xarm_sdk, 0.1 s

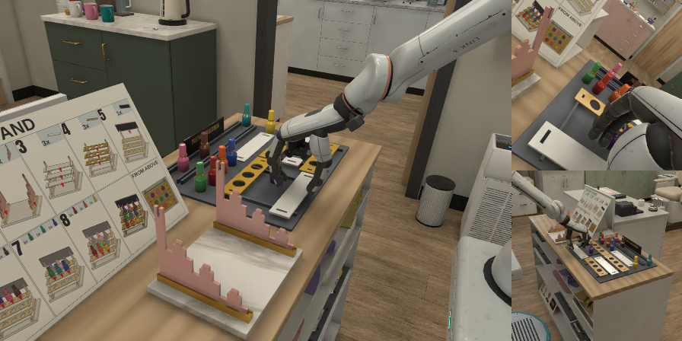R 537 -69 54, 3 0 -100, 100 0 3, 51, tips 22 30 176, 33 103 178, 9 103 178, -14 57 94, -30 55 85. Base. Camera 299 673 509, 36 -79 -49, -90 -44 4
arm.set_servo_cartesian([537.3, -69.5, 54.2, 178.4, 0.0, 89.9])
arm.set_gripper_position(318)
arm.move_thumb(21.6, 30.3, 176.2)
arm.move_index(33.2, 102.6, 177.8)
arm.move_middle(9.0, 102.7, 177.9)
arm.move_ring(-14.0, 57.2, 93.8)
arm.move_little(-30.0, 55.5, 84.6)
base.move(0.0, 0.0, 0.0)

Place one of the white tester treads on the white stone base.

arm.set_servo_cartesian([537.4, -69.3, 51.0, 178.4, -0.1, 89.9])
arm.move_thumb(21.7, 30.4, 176.2)
arm.move_middle(9.0, 102.8, 177.9)
arm.move_ring(-14.1, 57.3, 94.0)
arm.move_little(-30.1, 55.9, 84.1)
base.move(-0.1, -0.1, 0.0)
